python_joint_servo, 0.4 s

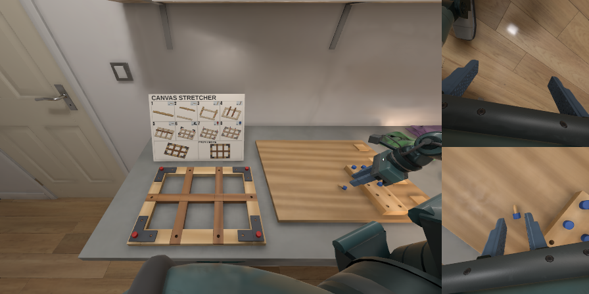R joints 98 117 -107 97 -77 66 -53, 272 -591 913, 34 18 -92, 48 -88 0, 30. L joints -16 31 -53 42 -146 8 -154, 21 369 402, 1 -1 -100, -1 100 -1, 110. Torso joints 402. Base. Head -20 39. Camera 110 -29 1340, 73 -27 -63, -34 -94 0
right.servo_j([1.713, 2.044, -1.863, 1.698, -1.345, 1.159, -0.919])
right.gripper.move(0.030)
left.servo_j([-0.273, 0.540, -0.924, 0.725, -2.550, 0.146, -2.692])
left.gripper.move(0.110)
torso.move(0.402)
base.move(0.000, 0.000, 0.000)
head.move(-0.350, 0.685)

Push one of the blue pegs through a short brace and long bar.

right.servo_j([1.894, 2.145, -2.031, 1.611, -1.115, 1.069, -1.198])
left.servo_j([-0.268, 0.537, -0.933, 0.716, -2.543, 0.142, -2.693])
head.move(-0.347, 0.686)
